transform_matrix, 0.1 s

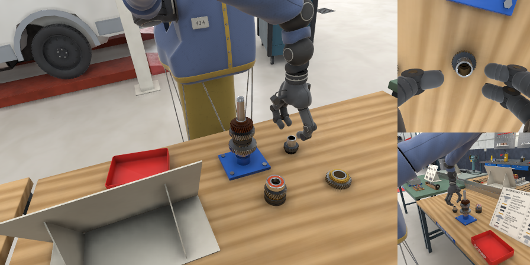R 611 111 86, 1 0 -100, -99 -17 -1, 51, tips 0 -38 161, 15 36 162, -15 36 163. Base. Camera 1253 -279 631, -81 11 -58, 23 96 -13
matrix: 0.170 -0.985 0.006 0.611 -0.985 -0.170 0.004 0.111 -0.003 -0.007 -1.000 0.086; gripper: 0.051; thumb: 0.000 -0.038 0.161; index: 0.015 0.036 0.162; middle: -0.015 0.036 0.163
base: 0.000 0.000 0.000

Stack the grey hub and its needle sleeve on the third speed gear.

matrix: 0.178 -0.984 0.006 0.611 -0.984 -0.178 0.006 0.112 -0.005 -0.007 -1.000 0.057; middle: -0.015 0.037 0.162
